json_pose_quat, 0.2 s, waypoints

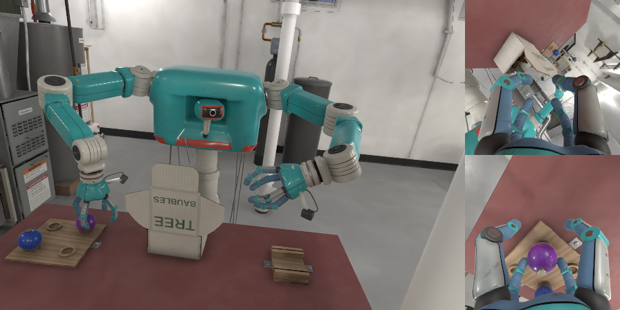R 484 -265 48, -1 -1 -100, 100 -5 -1, 82, tips 0 -51 124, 51 0 123, 0 44 123, -45 0 124. L 578 182 232, -6 -87 -49, 100 -7 0, 46, tips 0 29 123, 29 0 123, 0 -30 123, -30 0 123. Base. Camera 1201 130 564, -93 -1 -36, -5 99 9
{"right": {"position": [0.484, -0.265, 0.048], "rotation": [0.001, 0.725, 0.688, -0.010], "gripper": 0.082, "thumb": [0.000, -0.051, 0.124], "index": [0.051, 0.000, 0.123], "middle": [0.000, 0.044, 0.123], "ring": [-0.045, 0.000, 0.124]}, "left": {"position": [0.578, 0.182, 0.232], "rotation": [0.345, 0.632, 0.587, -0.370], "gripper": 0.046, "thumb": [0.000, 0.029, 0.123], "index": [0.029, 0.000, 0.123], "middle": [0.000, -0.030, 0.123], "ring": [-0.030, 0.000, 0.123]}, "base": [0.000, 0.000, 0.000]}

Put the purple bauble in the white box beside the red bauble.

{"right": {"position": [0.484, -0.264, 0.070], "gripper": 0.078, "middle": [0.000, 0.040, 0.123], "ring": [-0.041, 0.000, 0.124]}, "left": {"position": [0.579, 0.182, 0.232], "index": [0.030, 0.000, 0.123]}}
